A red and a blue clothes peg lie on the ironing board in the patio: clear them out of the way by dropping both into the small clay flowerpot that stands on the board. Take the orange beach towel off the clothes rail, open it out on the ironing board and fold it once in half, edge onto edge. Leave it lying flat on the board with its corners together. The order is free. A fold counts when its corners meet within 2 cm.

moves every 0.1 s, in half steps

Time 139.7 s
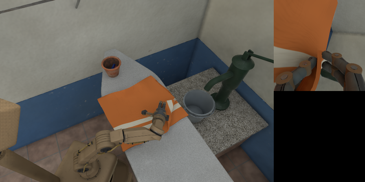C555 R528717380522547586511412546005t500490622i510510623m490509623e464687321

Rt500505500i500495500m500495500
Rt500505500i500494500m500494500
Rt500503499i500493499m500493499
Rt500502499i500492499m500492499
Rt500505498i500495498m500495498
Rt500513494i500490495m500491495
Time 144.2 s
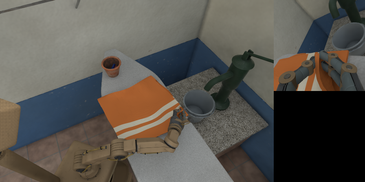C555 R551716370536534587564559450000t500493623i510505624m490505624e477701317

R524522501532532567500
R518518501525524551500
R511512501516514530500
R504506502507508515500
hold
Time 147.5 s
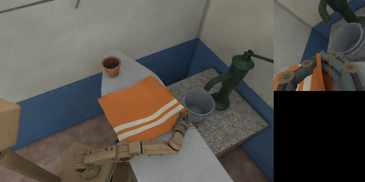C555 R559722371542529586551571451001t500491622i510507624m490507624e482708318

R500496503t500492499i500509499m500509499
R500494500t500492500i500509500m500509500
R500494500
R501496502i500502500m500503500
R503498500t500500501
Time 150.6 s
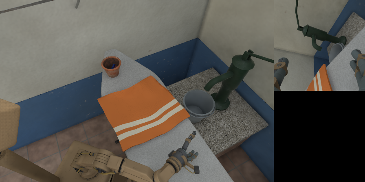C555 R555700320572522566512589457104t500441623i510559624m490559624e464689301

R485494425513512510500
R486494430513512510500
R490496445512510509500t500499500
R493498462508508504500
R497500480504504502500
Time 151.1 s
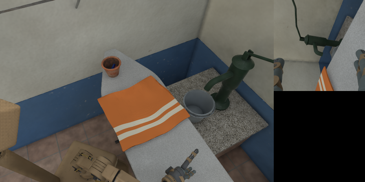C555 R552699304576521561501594466106t500437622i510563623m490562623e462689295

hold
R501500502
hold
hold
hold
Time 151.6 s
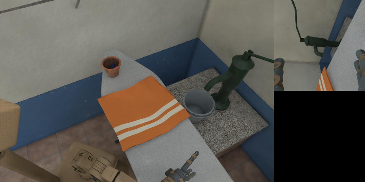C555 R552698302577521560500595467106t500436622i510563623m490562623e462689295

hold
hold
hold
hold
hold
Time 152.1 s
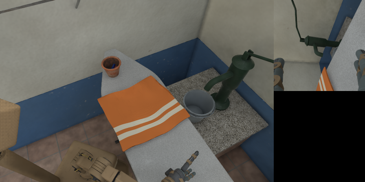C555 R552698302577521560500594467106t500436622i510563623m490562623e462689295

done
